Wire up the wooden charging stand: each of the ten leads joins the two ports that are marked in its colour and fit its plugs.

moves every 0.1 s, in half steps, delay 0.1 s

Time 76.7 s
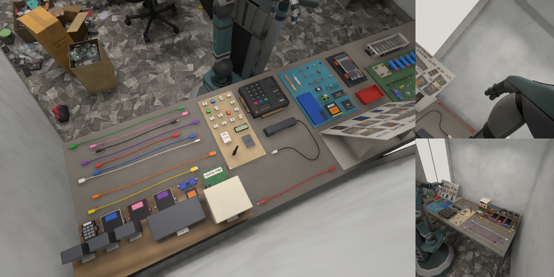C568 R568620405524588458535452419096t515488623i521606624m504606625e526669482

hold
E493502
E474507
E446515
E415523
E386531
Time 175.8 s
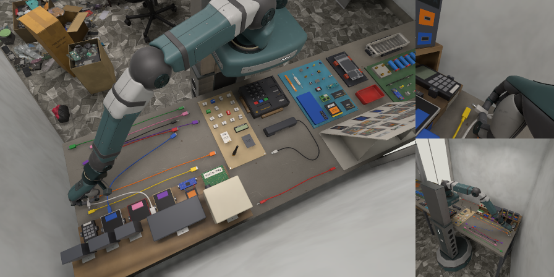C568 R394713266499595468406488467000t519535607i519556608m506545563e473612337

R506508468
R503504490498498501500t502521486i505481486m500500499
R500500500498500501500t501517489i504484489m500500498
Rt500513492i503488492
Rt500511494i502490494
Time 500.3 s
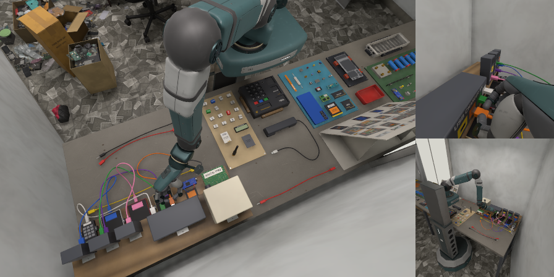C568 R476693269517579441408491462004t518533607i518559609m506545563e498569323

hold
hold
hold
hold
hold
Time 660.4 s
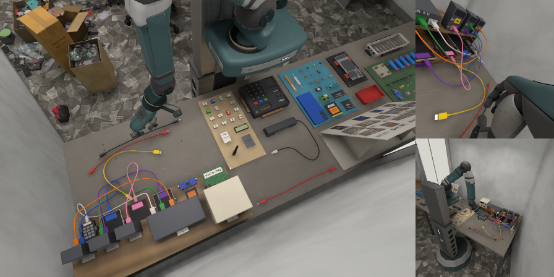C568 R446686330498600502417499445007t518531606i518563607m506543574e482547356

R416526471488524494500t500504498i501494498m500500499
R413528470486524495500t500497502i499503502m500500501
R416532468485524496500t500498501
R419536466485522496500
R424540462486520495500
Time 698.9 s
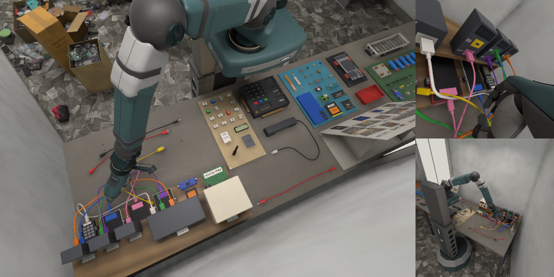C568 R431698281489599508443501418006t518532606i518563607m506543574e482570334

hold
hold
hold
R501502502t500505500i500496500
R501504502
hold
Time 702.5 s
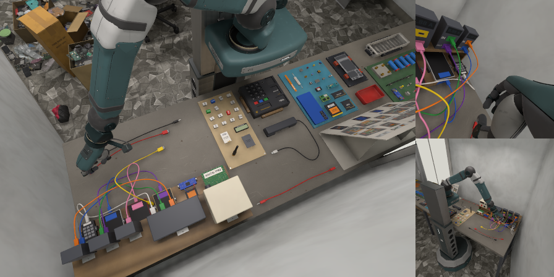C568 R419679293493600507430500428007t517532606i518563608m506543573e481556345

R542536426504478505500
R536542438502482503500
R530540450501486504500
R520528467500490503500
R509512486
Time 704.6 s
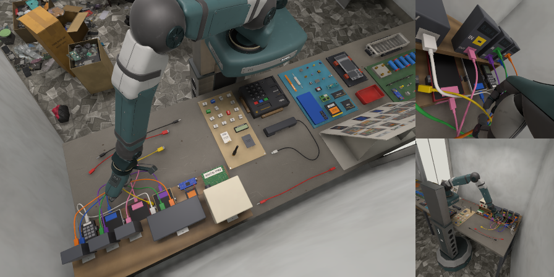C568 R431698281489599508443500418001t517535606i518560608m506543574e482570334

Ri500496500
Rt500496500i500496500
Ri500496500
Ri500495500
Ri501495499
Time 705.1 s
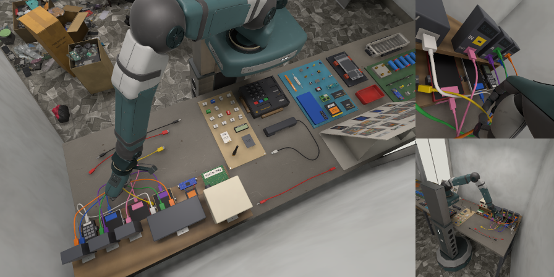C568 R431698281489599508443500418001t517533606i519555608m506543574e482570334

Ri501495499
Ri501495498
Rt500501500i500499500
Rt501506498i501496498m500500499
Rt501510496i501493495m500500497
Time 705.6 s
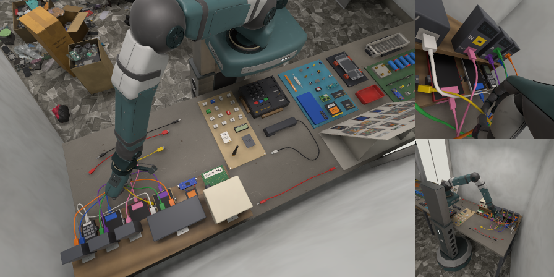C568 R431698281489599508443500418000t517533606i519550608m506543574e482570334

Rt501512494i502490493
Rt501511495m500500497
Rt501511495i501491494m500500497
Rm500500497
Rm500500497
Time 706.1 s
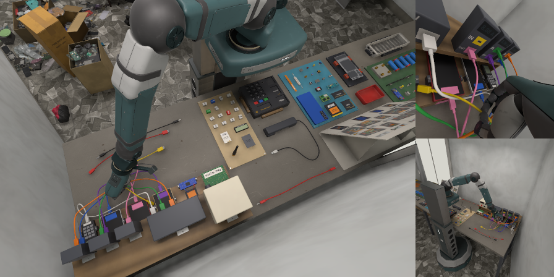C568 R431698281489599508443500418000t518537605i520548606m506544569e482570334

Rm500500497
Ri502491494m500500497
R498490501m500500497
R497478502m500500497
R495468504m500501498
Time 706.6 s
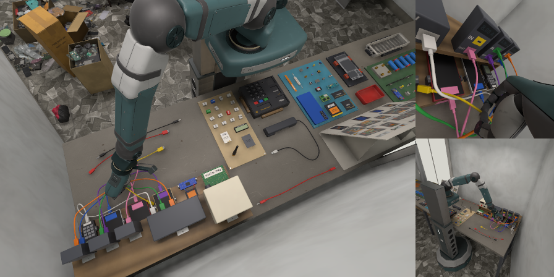C568 R431697281489599508443500418000t517537605i520548606m506544565e482568335

R494464502m500501498
R496474501
R498488501
hold
R500500500
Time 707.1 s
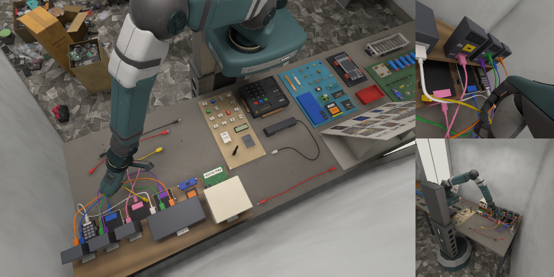C568 R430691282488599508443500418000t517537605i520548606m506545563e483564337

hold
hold
R503490500
R504476499
R506464501
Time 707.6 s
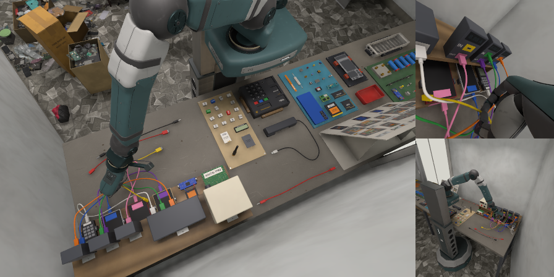C568 R430690282489599508443500418000t517537605i520548606m506545563e484562337

R508458501
R508452501
R510450500
R508454501
R506462501500498500500
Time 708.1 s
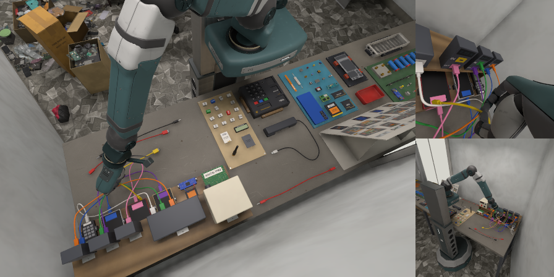C568 R432677282489599508443500418000t517537605i520548606m506545563e489553341

R504476499
hold
hold
hold
hold
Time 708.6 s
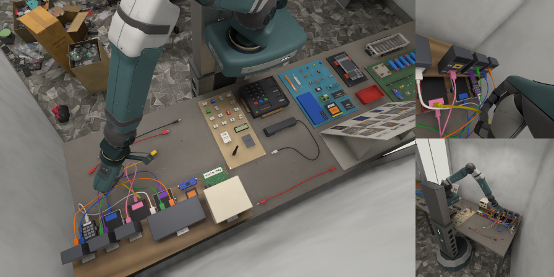C568 R433673282488599508444500417000t517537605i520548606m506545563e490551342

R488494514499506498500
R474490529499510498500
R462488543498514497500
R454486552498518497500
R449490558496522495500
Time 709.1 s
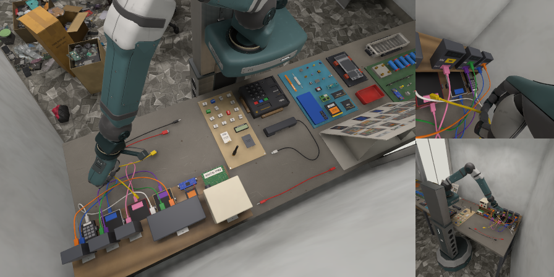C568 R427671289491599507437500423000t517537605i520548606m506545563e487549346

R445496564496524495500
R443504568498524497500
R446512571496524498500
R449524568496524498500
R454536565496522498500
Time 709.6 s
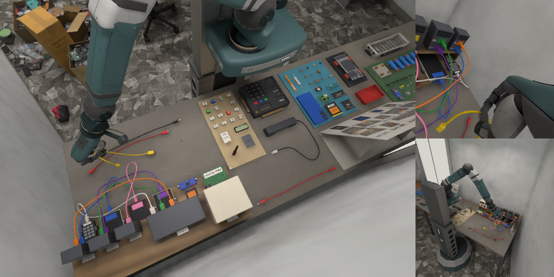C568 R413672306496600505421500439000t517537605i520548606m506545563e480551354

R460550557496520498500
R467562550496518498500
R476564541496516498500
R481560532496512498500
R486550525499510498500
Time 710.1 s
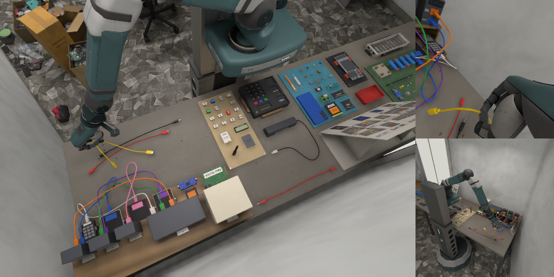C568 R404687319499600501412500453000t517537605i520548606m506545563e471562357

R492538519499508498500
R496520511
hold
hold
hold
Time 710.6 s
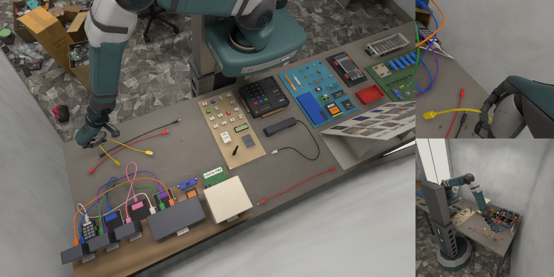C568 R403694322500600500410500457000t517537605i520548606m506545563e468566357

R500500500
hold
hold
hold
hold
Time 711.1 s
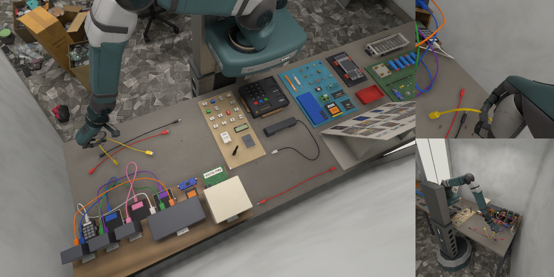C568 R403694322500600500410500457000t517537605i520548606m506545563e468566357

hold
hold
hold
hold
R492510496497502500500
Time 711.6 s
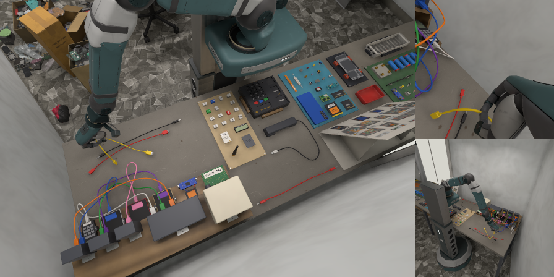C568 R403694322500600500410500457000t517537605i520548606m506545563e468566357

R482520493497504500500
R478534497496506498500
R478544501496510498500
R487552512494512499500
R495556524494512499500
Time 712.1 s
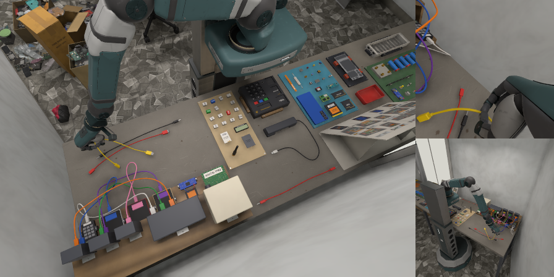C568 R398702321502600497407500462000t517537605i520548606m506545563e464576357

R504558532494514499500
R508554534494514499500
R511546534494512499500
R511538532496510498500
R509528526497508500500
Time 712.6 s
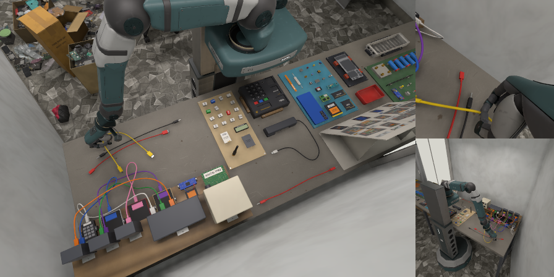C568 R400717329502600491404500474000t517537605i520548606m506545563e460586359

R506520518497506500500
R503510510
hold
R501500502500500500500
hold
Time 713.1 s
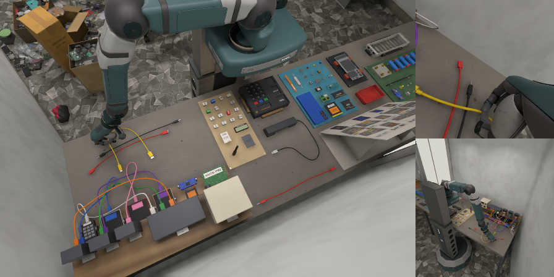C568 R401720332502599490403500477000t517537605i520548606m506545563e460587360

hold
hold
hold
Rt501509496i501493495m500500501
Rt501503499i500502499m500500502
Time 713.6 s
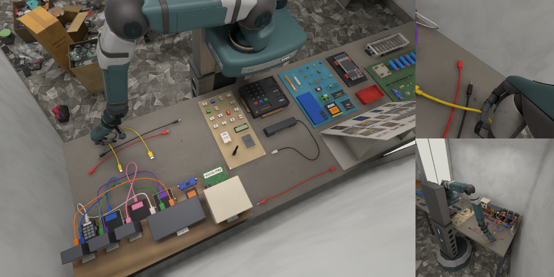C568 R401720333502599490403500477000t517537605i520548606m506545563e460587360

Rt500494501i498513501m500499507
Rt500491502i497517501m500497509
Rt500490503i497515501m500498508
Rt500494501i499508501m500500505
Rt500498499i500502500m500501503
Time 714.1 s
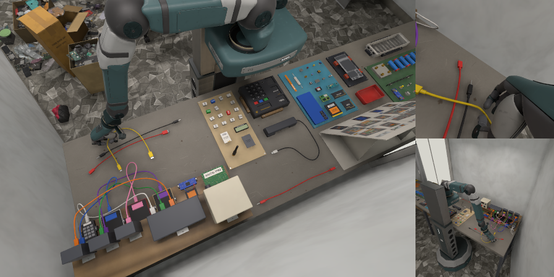C568 R401720333502599490403500477010t517529607i517565608m506542572e460587360

Rt500500499
R502490499497502500500
R505472496493508500500
R514462485489512498500
R529466466483512498500
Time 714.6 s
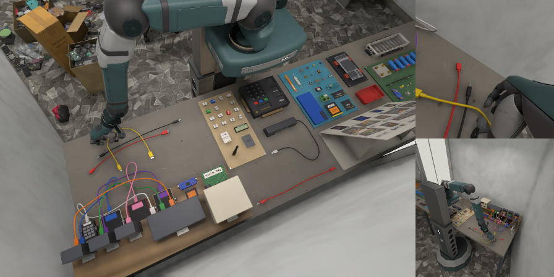C568 R402716332502599486402499481012t517528607i518566608m506543574e461583360

R545476446480512497500
R555488436480508497500
R554496435482506496500
R547498442485504496500
R534498459489504498500
